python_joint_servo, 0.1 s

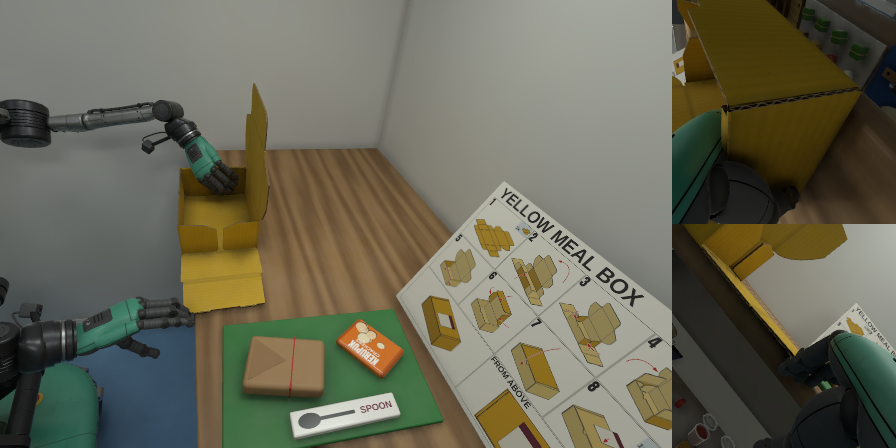R joints 23 64 -63 130 -47 -55 85, 457 -162 770, 66 -5 -75, 73 29 62, 64, tips 15 11 127, 20 91 128, 3 91 125, -12 93 122, -28 100 104. L joints 44 43 -27 91 73 -62 -95, 630 230 824, 68 7 -73, 8 98 17, 4, tips 12 -39 123, 21 -58 124, 5 -58 124, -13 -57 121, -27 -58 109. Torso joints 191. Base. Camera 500 -640 1350, 39 72 -58, 91 -39 13
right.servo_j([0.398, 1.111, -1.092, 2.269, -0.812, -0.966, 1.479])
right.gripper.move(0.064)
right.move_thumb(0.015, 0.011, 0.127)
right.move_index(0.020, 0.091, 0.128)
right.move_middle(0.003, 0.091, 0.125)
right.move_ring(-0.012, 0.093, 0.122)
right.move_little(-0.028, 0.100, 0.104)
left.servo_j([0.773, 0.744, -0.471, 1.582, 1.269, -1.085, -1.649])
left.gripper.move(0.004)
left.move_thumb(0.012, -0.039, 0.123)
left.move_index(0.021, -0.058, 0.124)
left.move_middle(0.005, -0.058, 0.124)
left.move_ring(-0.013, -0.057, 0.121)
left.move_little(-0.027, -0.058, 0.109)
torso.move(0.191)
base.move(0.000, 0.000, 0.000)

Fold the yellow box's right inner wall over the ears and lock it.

right.servo_j([0.500, 1.184, -1.035, 2.360, -0.583, -0.868, 1.345])
right.gripper.move(0.080)
right.move_thumb(0.015, 0.001, 0.125)
right.move_index(0.021, 0.097, 0.125)
right.move_middle(0.004, 0.093, 0.125)
right.move_ring(-0.013, 0.093, 0.121)
right.move_little(-0.028, 0.098, 0.105)
left.servo_j([0.762, 0.729, -0.484, 1.550, 1.266, -1.068, -1.682])
left.gripper.move(0.000)
left.move_thumb(0.019, -0.068, 0.109)
left.move_index(0.020, -0.046, 0.119)
left.move_middle(0.004, -0.052, 0.122)
left.move_ring(-0.012, -0.055, 0.120)
